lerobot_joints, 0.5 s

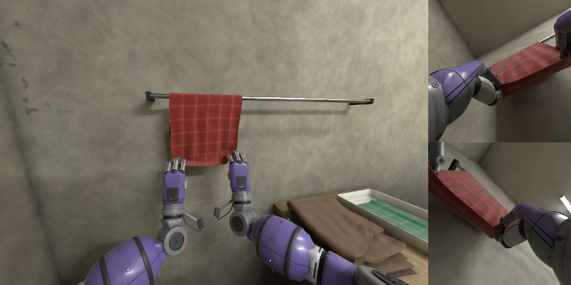R joints 97 19 -73 65 -94 -68 138, 731 -64 304, 94 8 34, -34 -3 94, 0, tips 16 47 121, 26 51 125, 5 54 125, -12 48 122. L joints 84 26 -60 82 -98 -66 123, 685 116 292, 94 8 34, 34 3 -94, 0, tips 15 -49 120, 24 -55 125, 5 -53 125, -13 -50 122. Torso joints 332. Base. Head 0 12. Camera 206 0 467, 98 0 -20, 0 -100 0
{"right_j1.pos": 96.8, "right_j2.pos": 19.3, "right_j3.pos": -73.3, "right_j4.pos": 65.4, "right_j5.pos": -94.1, "right_j6.pos": -68.1, "right_j7.pos": 137.9, "right_grip.pos": 0, "right_thumb_x.pos": 15.6, "right_thumb_y.pos": 46.5, "right_thumb_z.pos": 121.3, "right_index_x.pos": 26.0, "right_index_y.pos": 50.6, "right_index_z.pos": 124.6, "right_middle_x.pos": 4.7, "right_middle_y.pos": 54.0, "right_middle_z.pos": 125.2, "right_ring_x.pos": -12.4, "right_ring_y.pos": 48.2, "right_ring_z.pos": 121.5, "left_j1.pos": 83.8, "left_j2.pos": 25.9, "left_j3.pos": -59.8, "left_j4.pos": 82.0, "left_j5.pos": -98.5, "left_j6.pos": -66.2, "left_j7.pos": 122.9, "left_grip.pos": 0, "left_thumb_x.pos": 15.3, "left_thumb_y.pos": -48.9, "left_thumb_z.pos": 120.0, "left_index_x.pos": 23.7, "left_index_y.pos": -55.3, "left_index_z.pos": 125.2, "left_middle_x.pos": 4.8, "left_middle_y.pos": -53.1, "left_middle_z.pos": 124.9, "left_ring_x.pos": -12.9, "left_ring_y.pos": -49.7, "left_ring_z.pos": 121.8, "t1.pos": 332.1, "forward.pos": 0.0, "left.pos": 0.0, "turn_left.pos": 0.0, "pan.pos": 0.1, "tilt.pos": 11.6}

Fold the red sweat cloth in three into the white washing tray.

{"right_j1.pos": 96.8, "right_j2.pos": 19.3, "right_j3.pos": -73.3, "right_j4.pos": 65.4, "right_j5.pos": -94.0, "right_j6.pos": -68.1, "right_j7.pos": 137.8, "right_grip.pos": 0, "right_thumb_x.pos": 18.6, "right_thumb_y.pos": 67.4, "right_thumb_z.pos": 110.3, "right_index_x.pos": 20.1, "right_index_y.pos": 37.2, "right_index_z.pos": 118.0, "right_middle_x.pos": 4.8, "right_middle_y.pos": 44.2, "right_middle_z.pos": 120.9, "right_ring_x.pos": -12.4, "right_ring_y.pos": 47.2, "right_ring_z.pos": 121.6, "left_j1.pos": 83.8, "left_j2.pos": 25.9, "left_j3.pos": -59.9, "left_j4.pos": 82.0, "left_j5.pos": -98.5, "left_j6.pos": -66.2, "left_j7.pos": 122.9, "left_grip.pos": 0, "left_thumb_x.pos": 18.7, "left_thumb_y.pos": -65.6, "left_thumb_z.pos": 110.8, "left_index_x.pos": 20.2, "left_index_y.pos": -39.7, "left_index_z.pos": 117.7, "left_middle_x.pos": 5.0, "left_middle_y.pos": -44.3, "left_middle_z.pos": 120.4, "left_ring_x.pos": -12.9, "left_ring_y.pos": -48.7, "left_ring_z.pos": 121.8, "t1.pos": 332.1, "forward.pos": 0.3, "left.pos": -0.2, "turn_left.pos": 0.0, "pan.pos": 0.1, "tilt.pos": 11.6}
